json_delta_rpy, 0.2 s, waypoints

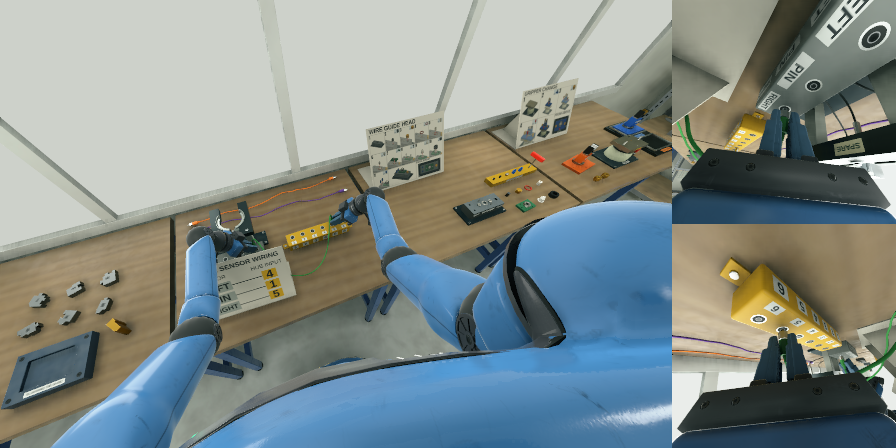R 658 -230 923, 33 56 -76, -87 50 -1, 13. L 650 117 922, 22 -47 -86, 91 42 0, 13. Base. Camera 94 -25 1720, 55 -21 -81, -35 -94 0

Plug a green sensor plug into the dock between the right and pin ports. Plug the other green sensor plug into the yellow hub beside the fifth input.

{"right": {"position": {"x": 0.3, "y": 0.0, "z": -15.6}, "rotation": {"roll": -0.5, "pitch": 1.0, "yaw": 0.0}, "grip": 0.00}, "left": {"position": {"x": 0.2, "y": -0.1, "z": -15.2}, "rotation": {"roll": 0.4, "pitch": 0.6, "yaw": 0.0}, "grip": 0.00}, "base": {"forward": 0.1, "left": -0.2, "turn_left": 0.0}}
